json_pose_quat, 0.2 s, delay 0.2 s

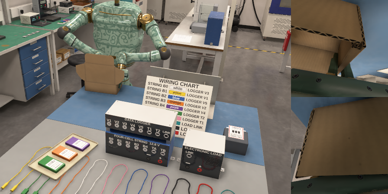R 474 -39 39, 71 0 -70, -12 98 -13, 47. L 455 167 44, 58 6 -81, -10 99 0, 9. Base. Camera 2103 803 893, -86 -23 -46, -28 96 5
{"right": {"position": [0.474, -0.039, 0.039], "rotation": [0.384, -0.082, 0.919, -0.035], "gripper": 0.047}, "left": {"position": [0.455, 0.167, 0.044], "rotation": [0.306, -0.048, 0.951, 0.016], "gripper": 0.009}, "base": [0.000, 0.000, 0.000]}

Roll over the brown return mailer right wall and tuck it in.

{"right": {"position": [0.475, -0.046, 0.037], "rotation": [0.385, -0.105, 0.913, -0.088], "gripper": 0.034}, "left": {"rotation": [0.305, -0.046, 0.951, 0.015], "gripper": 0.000}}
